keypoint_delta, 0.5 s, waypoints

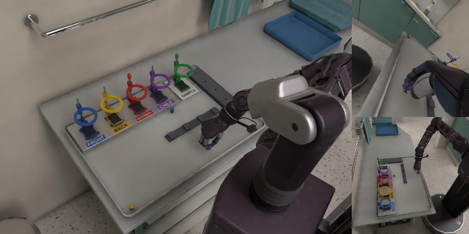R 173 871 635, 0 100 0, -93 0 -36, 5, tips 13 31 104, 20 50 106, 5 47 105, -8 34 48, -18 34 44. Base. Camera 1684, 5 76 65, 100 -7 0

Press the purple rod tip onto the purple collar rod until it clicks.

R430450600497500490503500510t501517493i498489496m499492496r500501499l500501500 B500500500
